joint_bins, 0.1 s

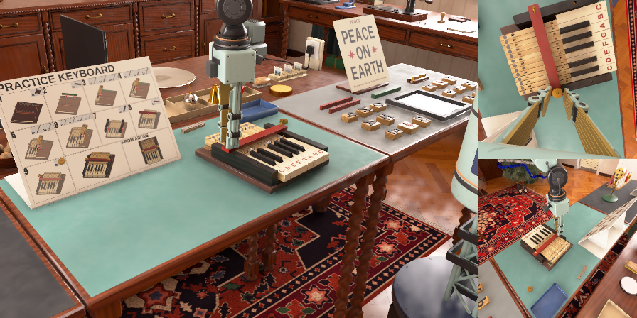R joints 36 48 97 0 35 163, 689 -485 101, 0 0 -100, 34 94 0, 34. Torso joints 166. Base. Camera 1451 386 624, -60 -66 -45, -75 66 3

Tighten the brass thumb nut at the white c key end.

128 128 128 128 128 128 58 128 128 128 128
